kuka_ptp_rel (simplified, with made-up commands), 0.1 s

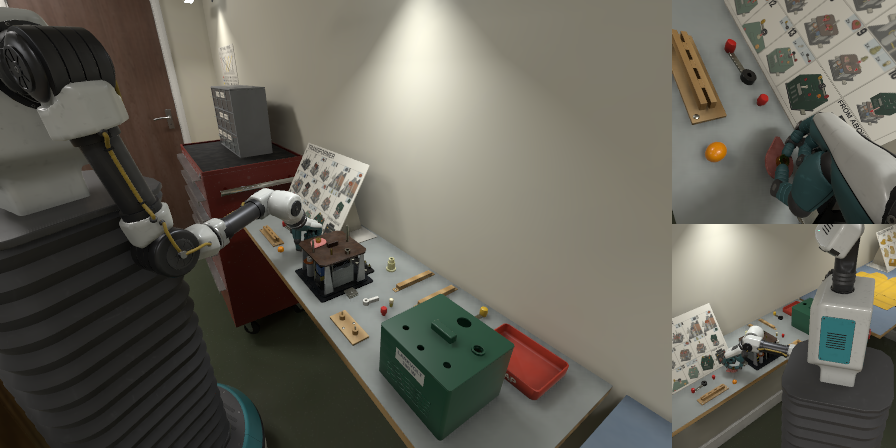R joints 3 5 92 8 -57 -5, 466 -253 815, 0 0 -100, 100 8 0, 3, tips 18 34 106, 19 59 108, 6 44 66, -10 40 59, -21 41 53. Torso joints 455. Base. Camera -242 -775 1333, 78 45 -44, 48 -87 -3

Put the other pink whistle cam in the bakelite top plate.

GRIP(0.5)
SET_middle({middle_x 0.0, middle_y 0.0, middle_z -1.5})
SET_little({little_x 0.1, little_y 0.7, little_z -1.1})
